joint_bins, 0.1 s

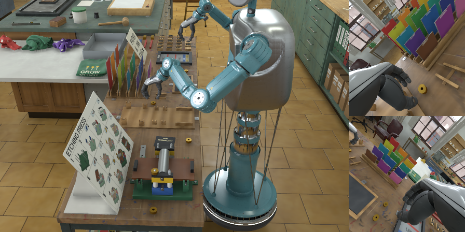R joints -11 54 43 136 65 -95 18, 345 -421 210, 0 0 -100, 100 0 0, 27, tips 14 26 124, 21 68 125, 4 68 125. L joints 47 12 -55 96 15 -84 46, 516 22 53, 0 1 -100, -98 19 0, 38, tips 15 -20 124, 24 -73 125, 6 -74 126. Torso joints 351. Base. Camera 340 1636 949, 3 -85 -53, -100 -4 0

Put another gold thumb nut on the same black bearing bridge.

128 128 128 128 128 128 128 73 128 128 128 128 128 128 128 128 128 128 128 128 128 128 128 128 101 128 128 128 128 128 128 128 128 128 128 128 128 128
